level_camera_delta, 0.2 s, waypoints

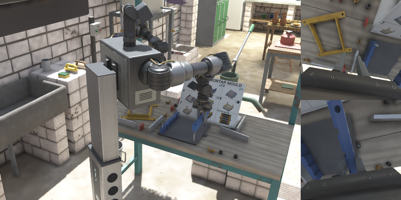R 325 959 1731, 0 100 0, 88 0 -47, 24. L 60 861 1964, 0 100 0, 88 0 -48, 32. Base. Camera 1933, 0 43 90, 100 -1 0

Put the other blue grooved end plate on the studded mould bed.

R499501499500500500476 L499500500500500500500 B500500500
